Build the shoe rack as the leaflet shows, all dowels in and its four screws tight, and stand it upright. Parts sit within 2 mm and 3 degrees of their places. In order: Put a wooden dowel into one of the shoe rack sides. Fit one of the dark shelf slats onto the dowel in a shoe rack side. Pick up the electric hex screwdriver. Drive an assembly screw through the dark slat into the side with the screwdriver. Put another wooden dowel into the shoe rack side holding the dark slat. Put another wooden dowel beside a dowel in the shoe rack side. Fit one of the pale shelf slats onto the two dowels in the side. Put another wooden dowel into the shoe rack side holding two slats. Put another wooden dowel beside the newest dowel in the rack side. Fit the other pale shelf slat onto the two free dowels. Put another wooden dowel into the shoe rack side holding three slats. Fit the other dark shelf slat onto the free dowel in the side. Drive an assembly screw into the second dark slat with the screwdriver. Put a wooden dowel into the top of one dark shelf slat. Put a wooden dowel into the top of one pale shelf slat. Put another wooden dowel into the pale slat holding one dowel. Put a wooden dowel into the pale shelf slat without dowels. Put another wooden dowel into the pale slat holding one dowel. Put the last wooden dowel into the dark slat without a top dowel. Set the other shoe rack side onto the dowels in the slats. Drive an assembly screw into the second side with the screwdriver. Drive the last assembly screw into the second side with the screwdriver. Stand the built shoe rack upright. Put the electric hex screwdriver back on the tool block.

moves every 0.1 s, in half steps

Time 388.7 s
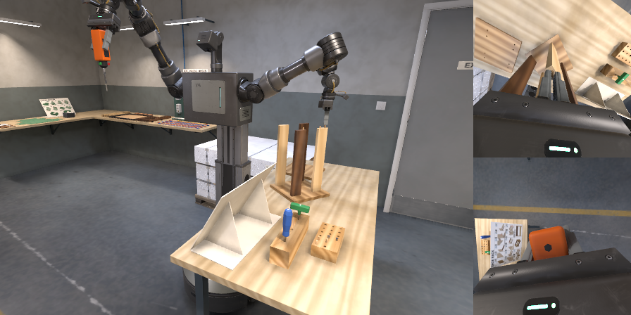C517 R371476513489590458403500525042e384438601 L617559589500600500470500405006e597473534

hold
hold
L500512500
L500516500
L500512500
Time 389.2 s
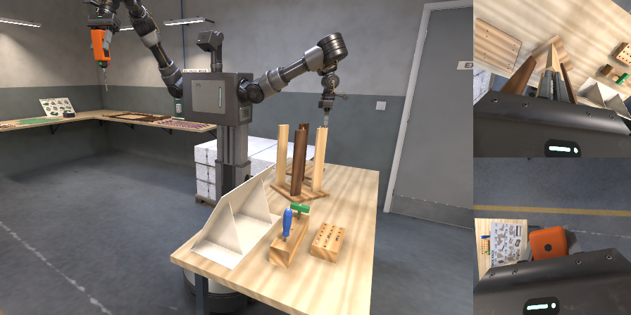C517 R371476513489590458403500525042e384438601 L617560589501600500470500405006e597473534

L500504500500500500510
L502504499500500500509
hold
hold
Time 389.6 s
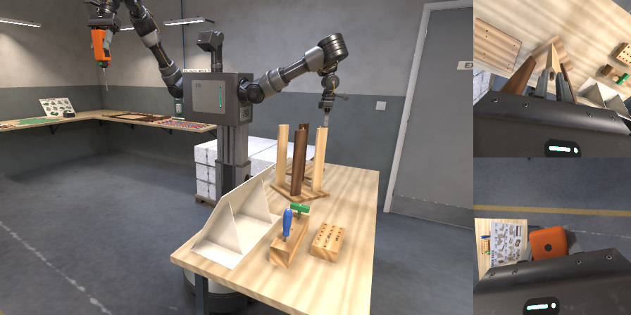C517 R371476513489590458403500525042e385439601 L617561589500600500470500405015e597473534

L499496503
L499490503
L501484502
L500486500
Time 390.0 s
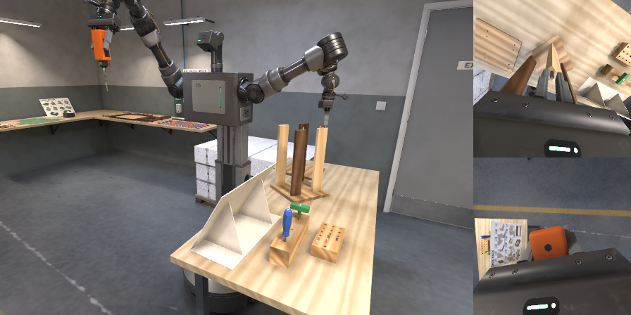C517 R371476513489590458403500525042e385438601 L617559589501600500470500405015e596472534

L500488500
L500490500
L501488502
L501492502
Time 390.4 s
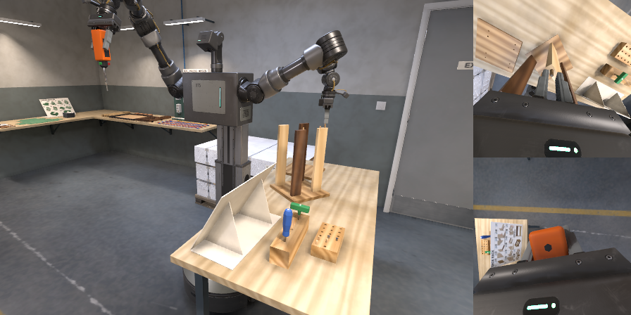C517 R371476513489590458403500525042e385438601 L617557589501600500470500405015e595471534

hold
hold
L500500500500500500485
hold
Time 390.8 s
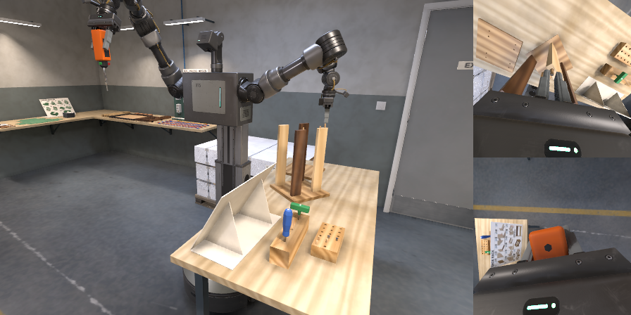C517 R371476513489590458403500525042e385438601 L617556589501600500470500405004e595471534

hold
hold
hold
L501508502
L501518502
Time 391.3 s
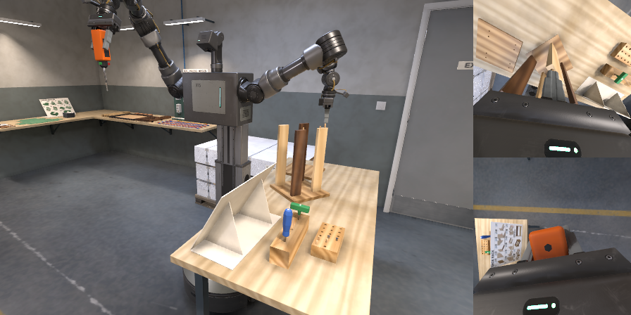C517 R371476513489590458403500525042e385438601 L617557589501600500470500405000e595471534

L500528500
L500532500
L500542500499500503500
L502542499
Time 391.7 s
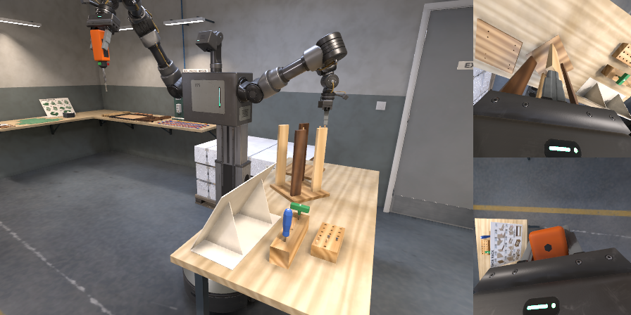C517 R370477513489590458403500525042e384438601 L617560589501600500470500405000e597473534

L502540499
hold
hold
hold
L503524497
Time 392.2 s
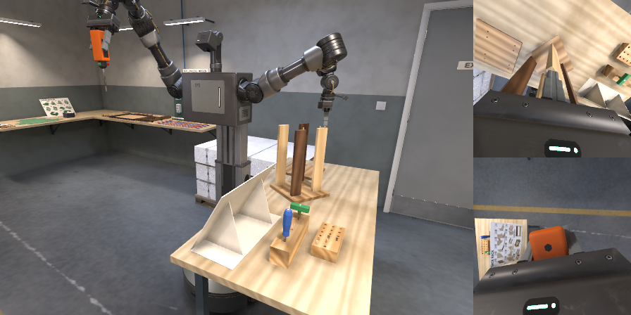C517 R370477513489590458403500525042e384438601 L617561589501600500470500405000e597473534

L503512497
L504492498
L500466500
L487434499e464448497
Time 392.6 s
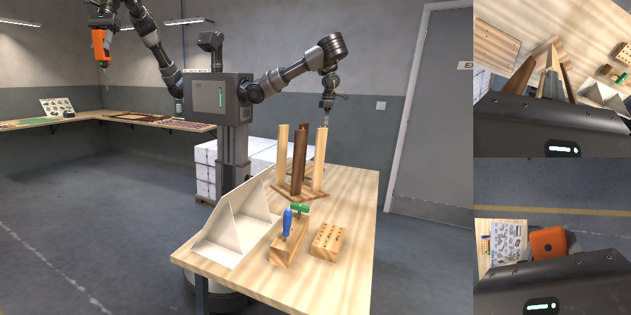C517 R371476513489590458403500525042e385439601 L617560589500600500470500405000e596471534

L470414500e443424498
L452406498
L441398498
L439398495
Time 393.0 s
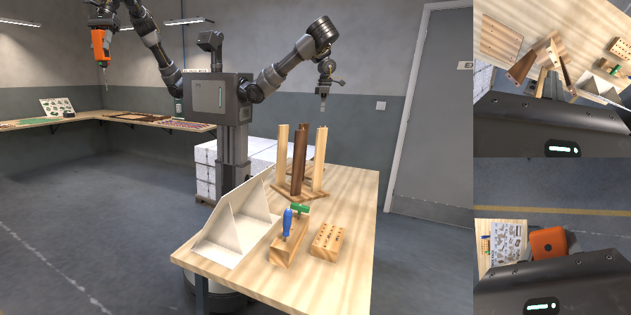C517 R371476513489590458403500525042e385438601 L609540589501600500470500405000e583457533

L443398493e400426493
L446404494e398430499
L447410498
L454428499
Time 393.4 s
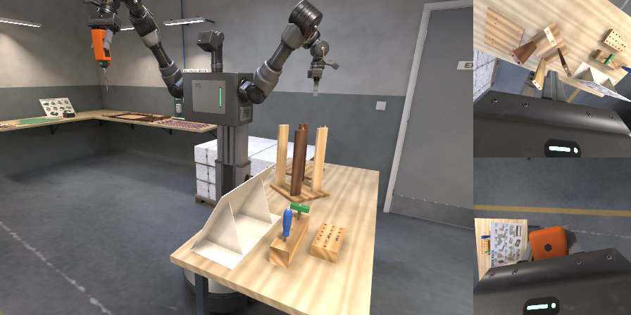C517 R372476513489590458403500525042e385439601 L599523587501600500470500405000e564444532

L465442499
L478462500
L489474500
L496488500
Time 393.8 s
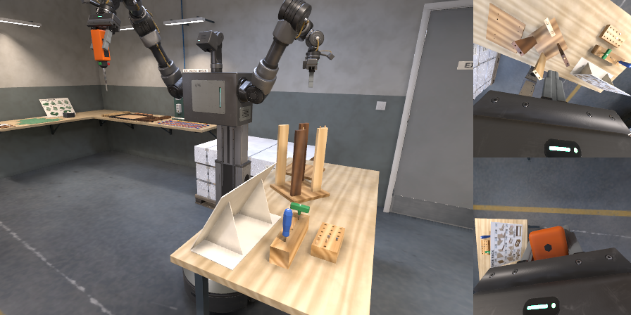C517 R371476513489590458403500525042e385439601 L592512587500600500470500405000e556440532

hold
hold
hold
B502500500
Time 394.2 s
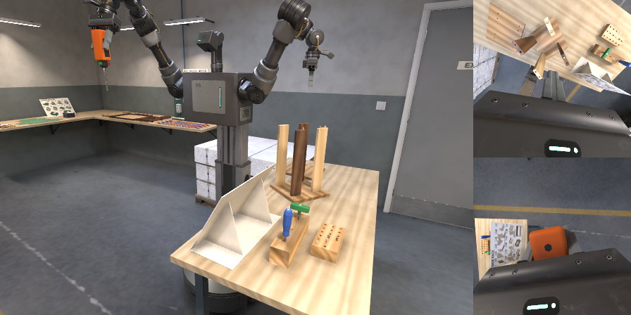C517 R371476513489590458403500525042e385439601 L592511587500600500470500405000e555440532

B510500501
B521500503
B531500504
B541500506
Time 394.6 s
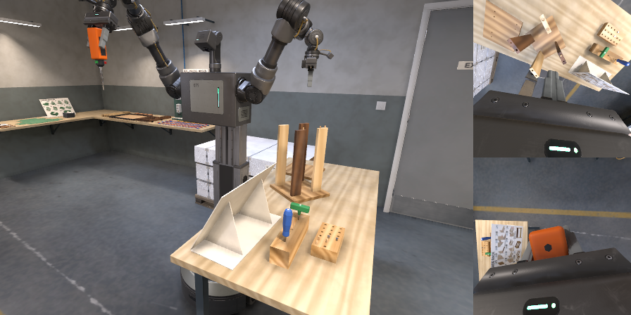C517 R369475507489590457403500525042e381438594 L589511582500600499471499404000e552440526

B550500507
B557501507
B563501508
B566501507
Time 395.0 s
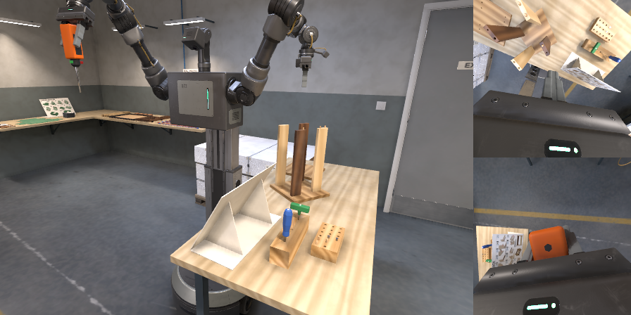C517 R359476483490590458403500522042e370439571 L577511563500600500473500404000e542440507

B569500506
B568500506
B566500507
B561501508
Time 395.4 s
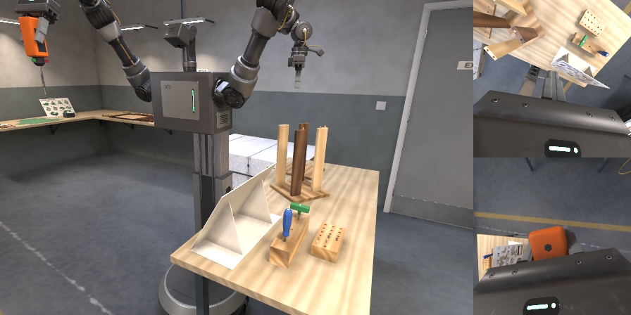C517 R347477455491590458402500521042e357439544 L564511539500600500474500403000e530440483

L504500505 B557501507
B549500505
B541500502
B530500503
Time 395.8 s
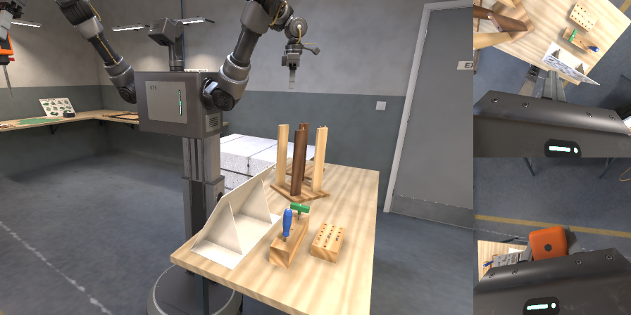C517 R339477434492590458402500519042e348439524 L555511521500600500476500403000e522440465

B520500503
B508500502
B502500505
B499500515
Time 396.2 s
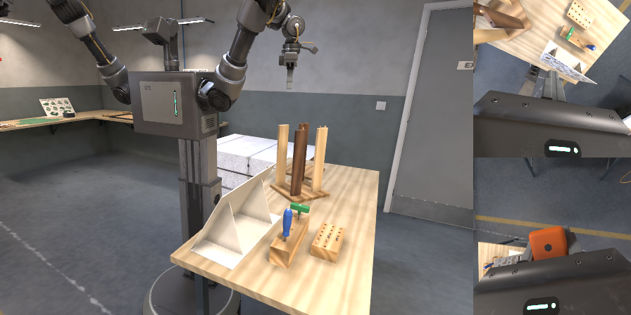C517 R338477428492590457402500518042e346439518 L553511518500600500477500403000e521440461

B499500528
R504498498 L503500501 B500500539
R503500492 B500500550
B500500560
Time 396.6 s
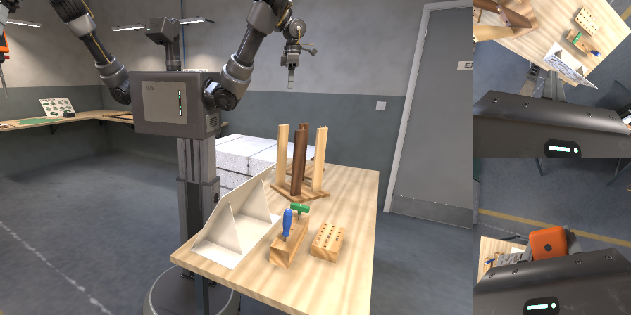C517 R353476419497590456400500507042e350439508 L556511532500600500488500401000e530440471

R504498500 B500500566
L503502507 B500500573
B500500577
R502496506 B500500580
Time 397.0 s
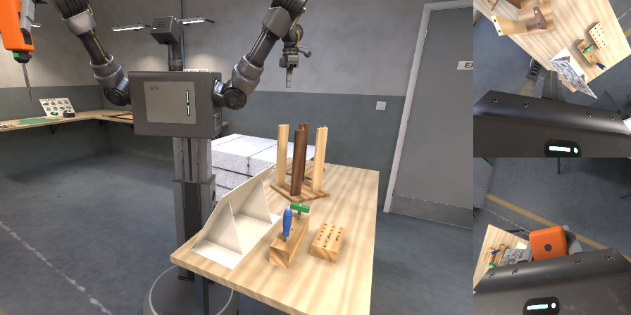C517 R383476404506590457401500486042e362439490 L558511557500600500509500400000e545440493

B500500579
B500500576
B500500574
B500500567
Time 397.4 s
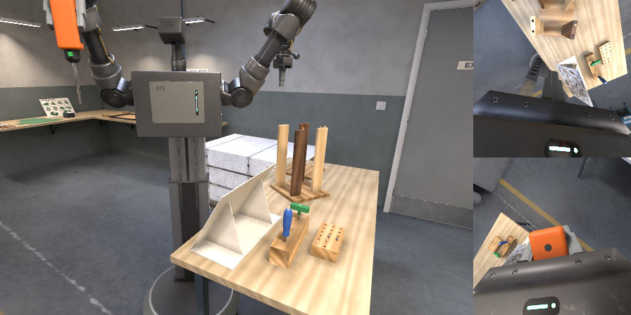C517 R419476395516590459407500464042e378439475 L554511584500600500531500405000e556440519

B500500560
B500500550
R496498500 L497498499 B500500540
B500500529
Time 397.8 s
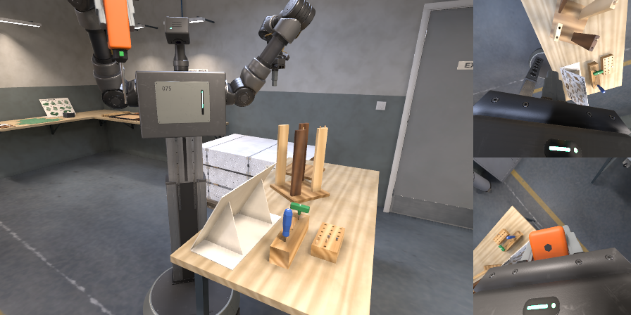C517 R443476395522590462413500450042e391439466 L548511602500600499546499411000e560440538

R493500499 L498498496 B500500517
hold
R494498500
hold
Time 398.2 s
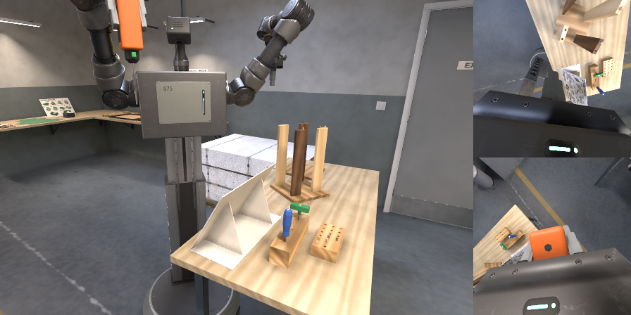C517 R448476394523590463415500447042e393439465 L546511605500600500548500413000e560440541

hold
hold
hold
R501500502 L501502502
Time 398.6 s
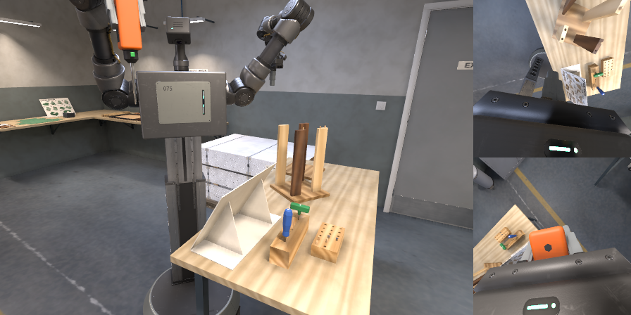C517 R447476394523590463415500447042e393439465 L546511605500600500548500412000e560440541

R498508501e501510502 L500510500e500510500
R498522501e501524502 L498524501e500524500
R498538501e500538500 L498540501e500540500
R501550502e494546496 L500550500e504548500
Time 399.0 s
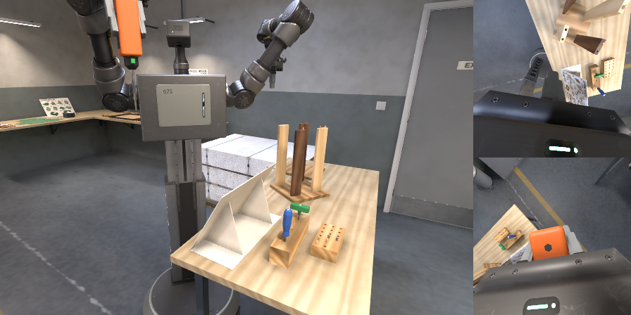C517 R447481394523590463415500447042e392443465 L546516605500600500548500412000e561444541

R501554502e491548495 L500556500e505550502
R498548501e495546498 L500550500e503546501
R498544501e497546499 L498548501e503546501
R499540503e503544501 L499542503e500544500
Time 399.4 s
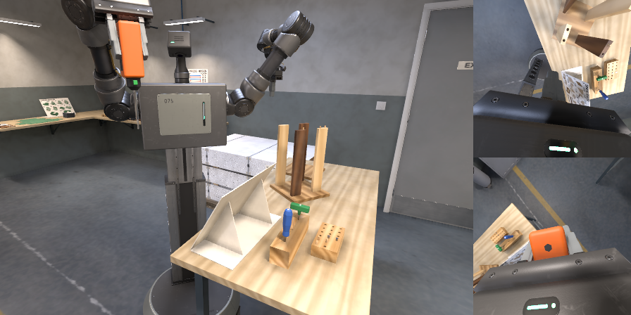C517 R447491394523590463415500447042e391452464 L546526605500600500548500412000e562454541

R499538503e503542503 L499542503e498544501
R499542503e501544502 L501544502e500544500
R501542502e501544502 L500544500e499544498
R501544502e500544500 L500546500e500546500
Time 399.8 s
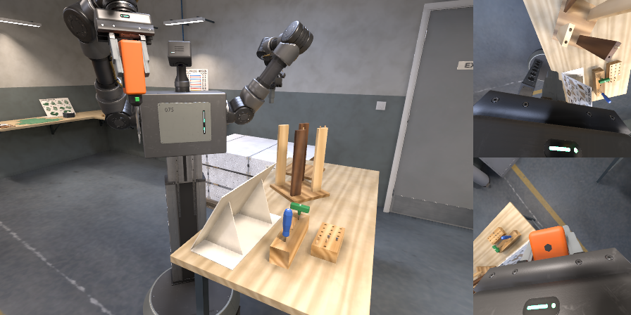C517 R447499394523590463415500447042e391461464 L546534605500600500548500412000e562463541

R498542501e501544502 L500544500e500544500
R498542501e501544502 L500542500e500544500
R498534501e509542505 L498534501e495540498
R501520502e515534509 L498524501e490532497
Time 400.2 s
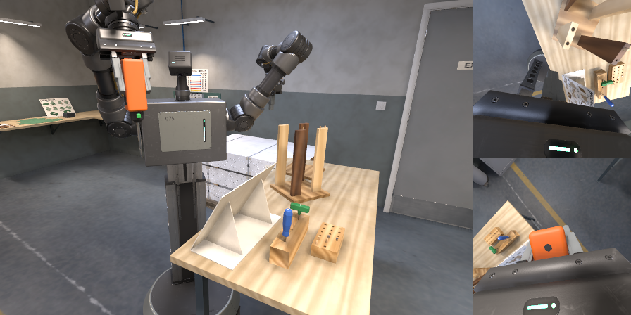C517 R447509394523590463415500447042e391470464 L546543605500600500548500412000e561472541

hold
hold
R499498503
hold
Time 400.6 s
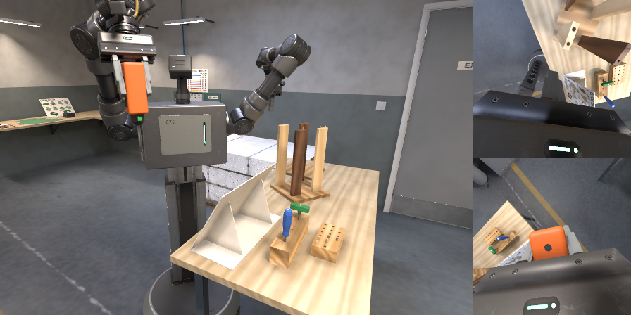C517 R447509394523590463415500447042e393472465 L546544605500600500548500412000e560473541

hold
L504498494500502500521
L509494485
L516490470497506499500e479492463
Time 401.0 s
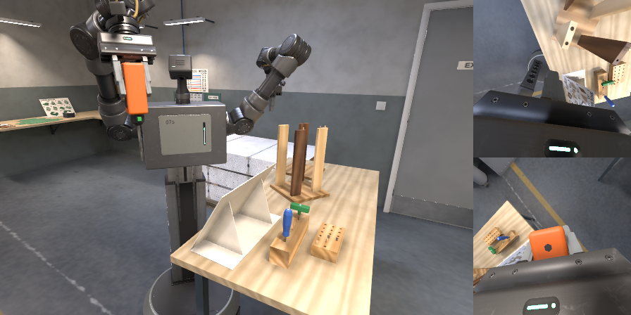C517 R447510394523590463415500447042e393472465 L547544604500600500548500412005e560474539

L522488454497510499500e464488448
L532490435498512496500e461492432
L542494422498516496500e452494420
L552506410498518496500e454502415
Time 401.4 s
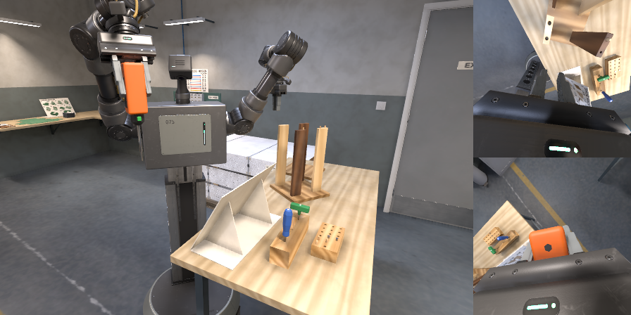C517 R447509394523590463415500447042e393472465 L552542594502600499542498409021e553472526

L554518404500522496500e450508415
L556532404500522496500e465520415
L556540404501524497500e466524423
L555550406503524497500e473528429
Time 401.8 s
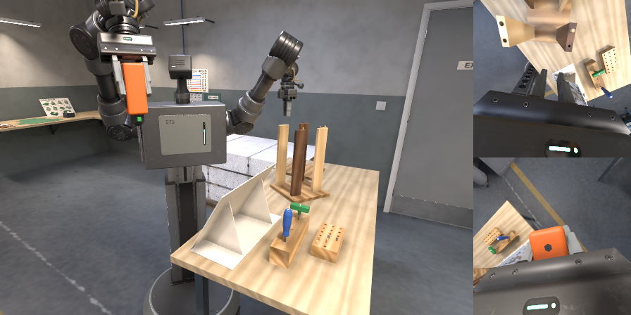C517 R447510394523590463415500447042e393472465 L564548573503600499526498403021e545476510

L551556408503524497500e478534431
L547562409503524497500e479534437
L544566413503522497500e485538441
L540568414503524497500e492546443
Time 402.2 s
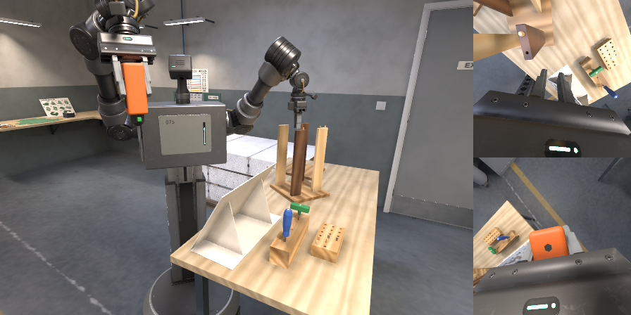C517 R447510394523590463415500447042e393472465 L574560554504600501510501400021e541483497

L539572415503524497500e488542449
L536574414503524497500e488546451
L532574414502524499500e494556448
L528578415502524499500e494554453
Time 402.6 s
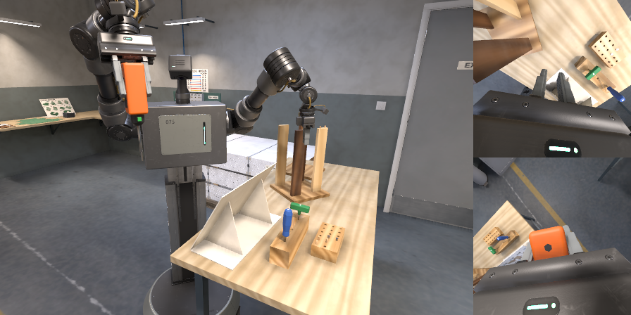C517 R447510394523590463415500447042e393472465 L580572539505600503495504400021e539493486

L525578414502524499500e488546460
L523578413502526499500e487552458
L519578414502526499500e487564453
L516580413500526500500
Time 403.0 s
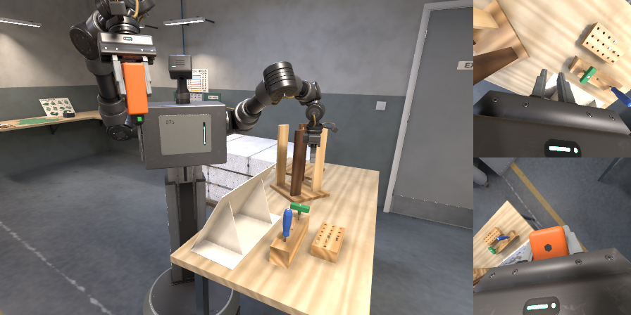C517 R447510394523590463415500447042e393472465 L585590520505600505476506403021e537504477

L513580410500526500500
L509580410500526500500
L505580412498526501500
L502578410499526503500
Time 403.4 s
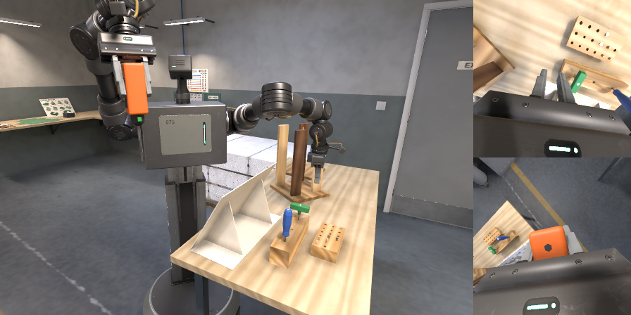C517 R447510394523590463415500447042e393472465 L586607502505600505460506409021e533519468

L500576409499526503500
L494576407496528502500
L490574407496528502500
L486572408496528502500
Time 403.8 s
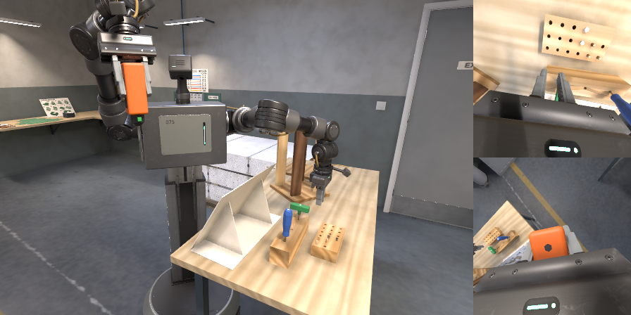C517 R447510394523590463415500447042e393472465 L585622484503600504443505418021e528532464

L483568412495526504500e485542489
L483560421495524504500
L485548433494520502500
L488536449496516500500
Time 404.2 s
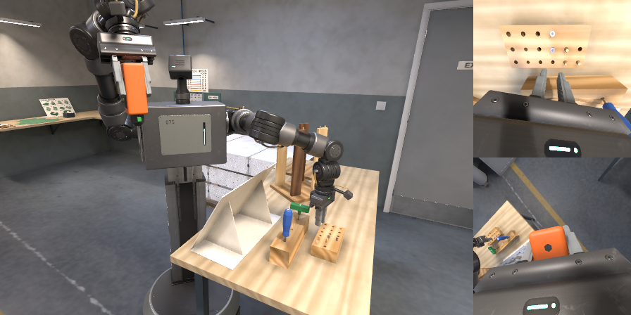C517 R447510394523590463415500447042e393472465 L581635468501600502430502428021e526540462

L490526461496512502500
L494516474
L497508486498504501500
L498504494
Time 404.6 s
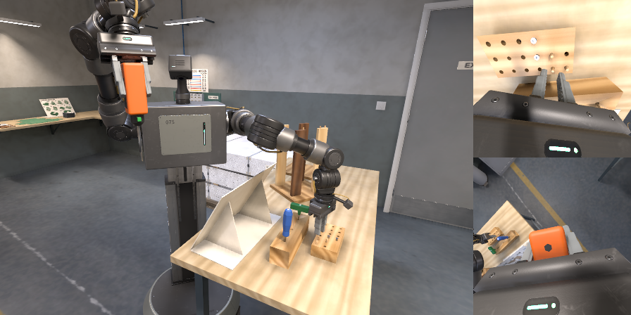C517 R447510394523590463415500447042e393472465 L580639462500600501426500432021e525543461

L499500498
hold
hold
hold
L501506502
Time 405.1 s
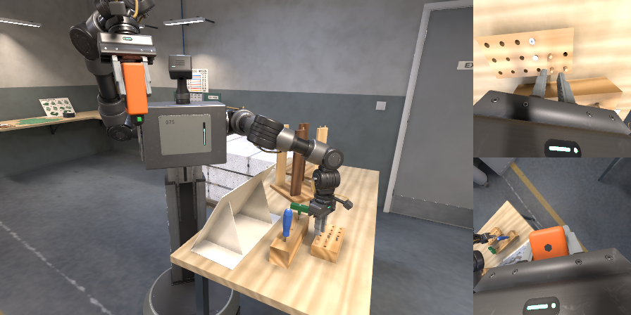C517 R447510394523590463415500447042e393472465 L579639462500600500426500433021e525543461

L501512502
L501518502
L501520502499500498500
L501520502
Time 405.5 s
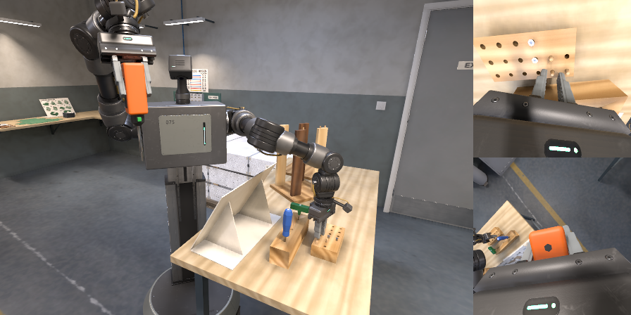C517 R447510394523590463415500447042e393472465 L580643462501600500426500433021e525545461

L498516501
L500512500
L500510500
hold
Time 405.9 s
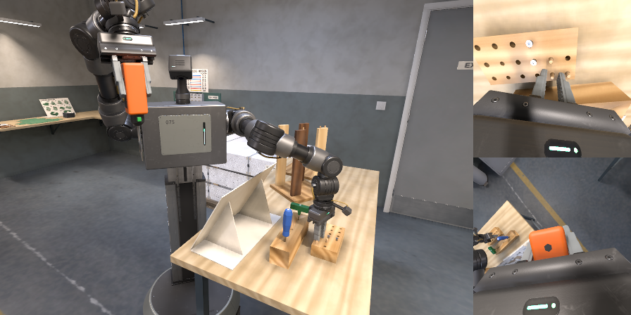C517 R447510394523590463415500447042e393472465 L580645462501600500426500433021e525547461

hold
hold
L499500503500500500479
hold
L500500500
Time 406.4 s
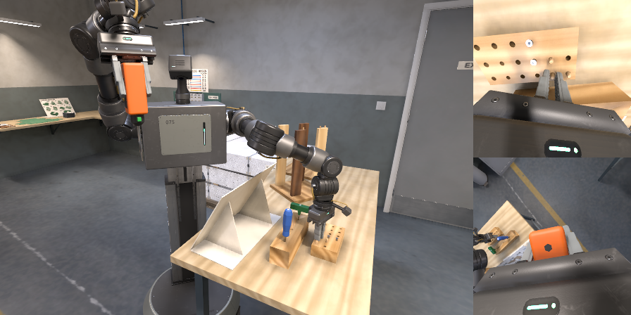C517 R447510394523590463415500447042e393472465 L580645462501600500426500433007e525548461

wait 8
L503498501
hold
hold
hold
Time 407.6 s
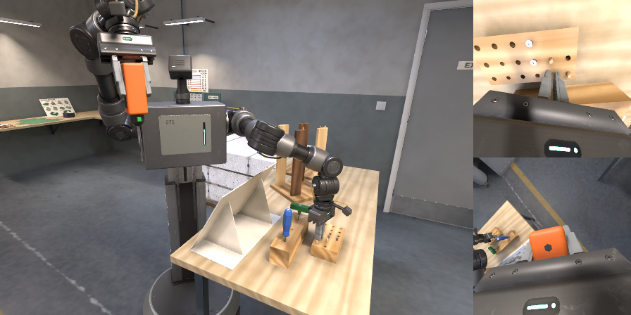C517 R447510394523590463415500447042e393472465 L580645462500600500426500433006e525548461

L500492500
L500480500
L501462502
L507446508
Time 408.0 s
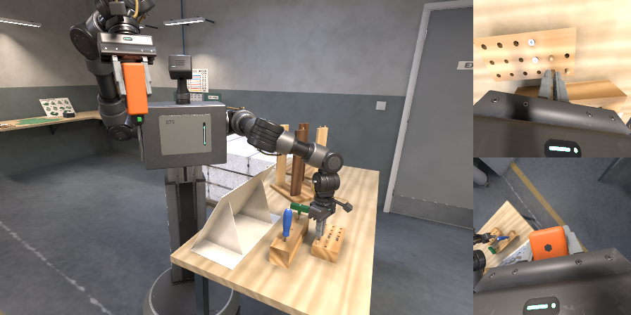C517 R447510394523590463415500447042e393472465 L580640462501600500426500433006e525545461

L524436521498498496500
L543430536499498492500
L558426552499496487500
L562422561501496487500
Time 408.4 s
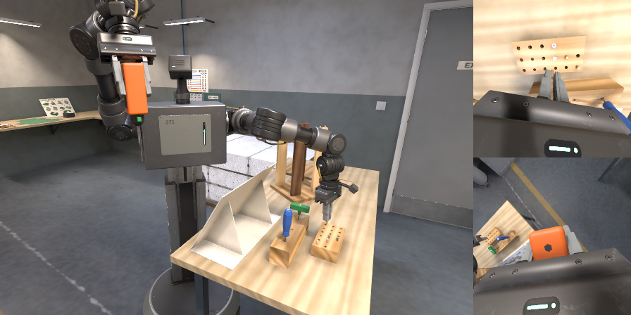C517 R447510394523590463415500447042e393472465 L587628468506600499427503432006e527537462

L560418568501496487500e523450514
L554416573501496487500e525446518
L549414582504496488500e525448520
L542416582504496488500e524448522
